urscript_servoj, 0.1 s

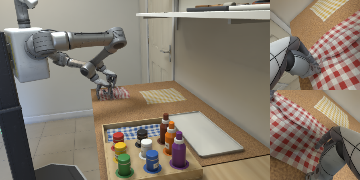R joints 88 27 -107 113 -129 83 -40, 477 -60 17, -4 2 -100, 91 -42 -4, 47, tips 12 8 134, 16 94 135, 7 47 80, -11 44 71. L joints 45 42 -66 111 29 -64 54, 619 95 25, -2 1 -100, -91 42 2, 0, tips 18 -47 134, 17 -60 137, 7 -48 68, -11 -47 60. Torso joints 734. Base. Camera -192 -1450 568, 52 79 -32, 82 -56 -4
servoj([1.5425, 0.4782, -1.8754, 1.9646, -2.2560, 1.4443, -0.7029]) # right
rq_move(140) # right
set_thumb([0.012, 0.008, 0.134]) # right
set_index([0.016, 0.094, 0.135]) # right
set_middle([0.007, 0.047, 0.080]) # right
set_ring([-0.011, 0.044, 0.071]) # right
servoj([0.7818, 0.7404, -1.1488, 1.9294, 0.5002, -1.1242, 0.9467]) # left
rq_move(255) # left
set_thumb([0.018, -0.047, 0.134]) # left
set_index([0.017, -0.060, 0.137]) # left
set_middle([0.007, -0.048, 0.068]) # left
set_ring([-0.011, -0.047, 0.060]) # left
set_torso([0.734])
set_base([0.000, 0.000, 0.0000])

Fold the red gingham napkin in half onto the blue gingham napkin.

servoj([1.5402, 0.4869, -1.8770, 1.9568, -2.2546, 1.4288, -0.7154]) # right
rq_move(139) # right
set_thumb([0.011, 0.007, 0.134]) # right
set_index([0.017, 0.096, 0.135]) # right
set_middle([0.007, 0.047, 0.081]) # right
set_ring([-0.011, 0.044, 0.072]) # right
servoj([0.7823, 0.7401, -1.1488, 1.9283, 0.5008, -1.1239, 0.9464]) # left
set_thumb([0.022, -0.080, 0.118]) # left
set_index([0.025, -0.024, 0.118]) # left
set_ring([-0.011, -0.046, 0.061]) # left
set_base([0.000, 0.000, 0.0003])
